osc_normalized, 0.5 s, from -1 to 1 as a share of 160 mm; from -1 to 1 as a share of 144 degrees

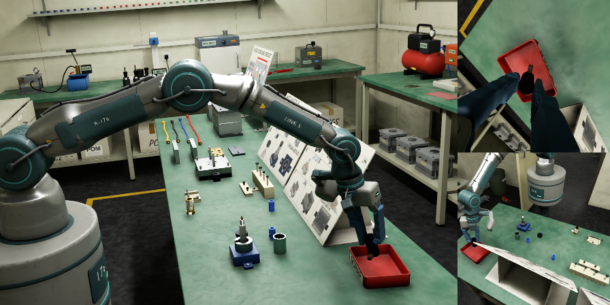R 817 6 94, 24 0 -97, -71 68 -18, 27. Base. Camera 475 -1077 684, 2 95 -30, 100 -4 -7

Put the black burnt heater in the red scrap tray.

[0.001, 0.001, -0.077, 0.000, 0.000, 0.000, 0.67, 0.000, 0.000, 0.000]
